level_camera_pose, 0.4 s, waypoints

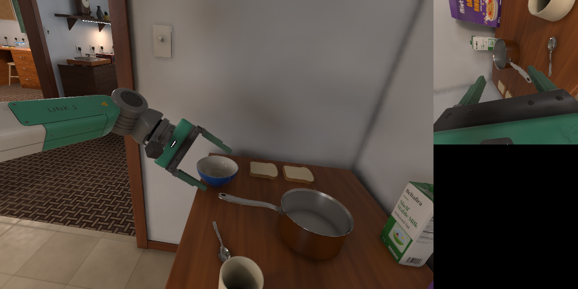R 13 265 429, 86 51 -4, -50 81 -32, 91. Base. Camera 477, 3 43 90, 100 -7 0
R503566357586551496450581468091 B500500500

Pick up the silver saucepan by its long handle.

R506579357588547508458584464082
